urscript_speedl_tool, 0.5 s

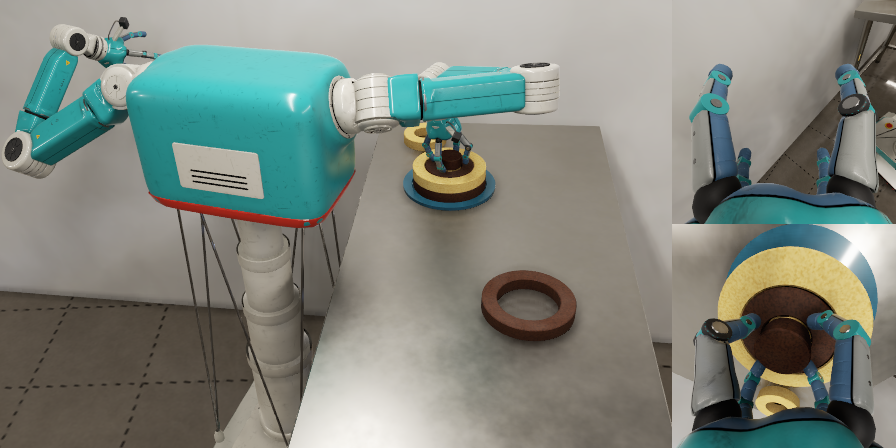R 220 882 1521, 18 98 4, -85 14 51, 69, tips 0 -41 123, 41 0 123, 0 41 123, -41 0 123. L -557 673 1759, 54 55 64, 84 -29 -47, 126, tips 0 73 123, 73 0 123, 0 -73 123, -73 0 123. Base. Camera 962, -4 57 82, 100 7 0

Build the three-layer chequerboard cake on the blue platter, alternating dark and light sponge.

speedl(in_tool([-0.023, -0.004, -0.094, -0.04, -0.05, 0.01]), a=5) # right
rq_move(14) # right
set_thumb([0.000, -0.055, 0.000]) # right
set_index([0.056, 0.000, 0.000]) # right
set_middle([0.000, 0.055, 0.000]) # right
set_ring([-0.055, 0.000, 0.000]) # right
speedl(in_tool([0.000, 0.000, 0.000, 0.00, 0.00, 0.00]), a=5) # left
rq_move(0) # left
set_thumb([0.000, 0.000, 0.000]) # left
set_index([0.000, 0.000, 0.000]) # left
set_middle([0.000, 0.000, 0.000]) # left
set_ring([0.000, 0.000, 0.000]) # left
set_base([0.000, 0.000, 0.000])
